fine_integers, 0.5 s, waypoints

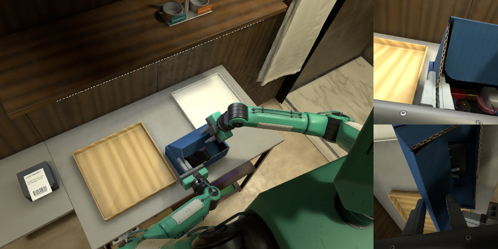R 540 -8 185, 22 37 -90, -94 -15 -29, 32. L 506 113 115, 97 15 -20, 15 -99 -1, 2. Base. Camera 54 399 1286, 44 -28 -85, -41 -91 9
54041,-754,18500,-20909,17023,859,3223,50550,11320,11549,-23560,-1623,-19150,208,0,0,0

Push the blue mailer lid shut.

54266,-699,18115,-20680,16746,406,2939,49242,11169,11705,-23873,-1582,-19141,1790,-10,12,2
